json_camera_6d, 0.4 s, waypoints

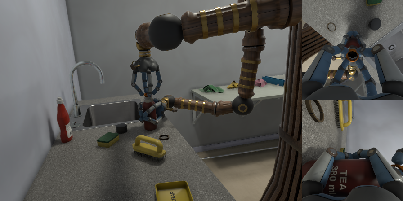R -41 80 1104, -53 26 -81, -65 -73 19, 4, tips 0 -12 169, 13 -2 169, 0 12 169, -13 -1 169. L -17 -43 1124, 7 96 26, -97 13 -20, 42, tips 0 31 178, 32 0 178, 0 -30 178, -30 0 178. Camera 453, -7 -96 -26
{"right": {"position": [-0.041, 0.080, 1.104], "rotation": [0.545, -0.626, -0.558, -0.652, -0.735, 0.187], "gripper": 0.004, "thumb": [0.000, -0.012, 0.169], "index": [0.013, -0.002, 0.169], "middle": [0.000, 0.012, 0.169], "ring": [-0.013, -0.001, 0.169]}, "left": {"position": [-0.017, -0.043, 1.124], "rotation": [0.229, 0.235, -0.945, -0.971, 0.127, -0.204], "gripper": 0.042, "thumb": [0.000, 0.031, 0.178], "index": [0.032, 0.000, 0.178], "middle": [0.000, -0.030, 0.178], "ring": [-0.030, 0.000, 0.178]}}

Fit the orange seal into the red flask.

{"right": {"position": [-0.041, 0.081, 1.104], "rotation": [0.545, -0.628, -0.556, -0.652, -0.734, 0.189], "gripper": 0.000, "thumb": [-0.005, 0.009, 0.154], "index": [-0.006, 0.007, 0.158], "middle": [0.012, -0.003, 0.161], "ring": [0.008, -0.017, 0.155]}, "left": {"position": [-0.018, -0.035, 1.126], "rotation": [0.229, 0.234, -0.945, -0.971, 0.127, -0.204], "gripper": 0.040, "thumb": [0.000, 0.030, 0.178], "index": [0.031, 0.000, 0.178], "middle": [0.000, -0.030, 0.178], "ring": [-0.029, 0.000, 0.178]}}
